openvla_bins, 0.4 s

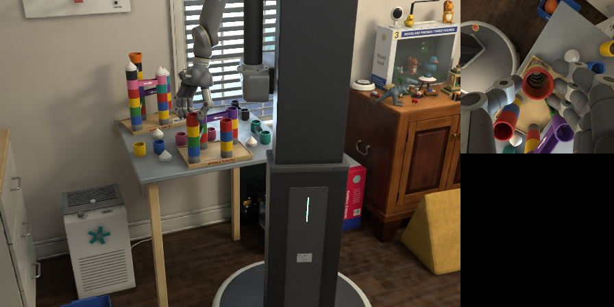R -135 -142 1735, -17 96 22, -77 -27 58, 44, tips 0 -34 176, 30 29 177, 0 34 178, -30 28 177. Base. Camera 1526, -1 -91 -42

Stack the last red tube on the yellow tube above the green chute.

125 112 123 128 128 128 95 128 122 128 128 135 128 128 133 128 128 135 128 128 128 128
